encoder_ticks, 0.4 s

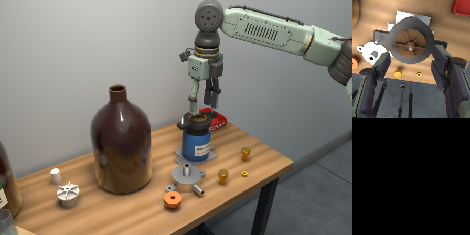R joints 28 105 -79 88 105 -101 -143, 735 165 183, 0 0 -100, 44 -90 0, 65. Torso joints 588. Base. Camera 50 493 584, 81 -30 -51, -33 -94 3
2369,3247,1153,3053,3248,894,418,65,588,0,0,2048

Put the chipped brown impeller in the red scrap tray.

2353,3242,1140,3032,3234,903,408,65,588,0,0,2048
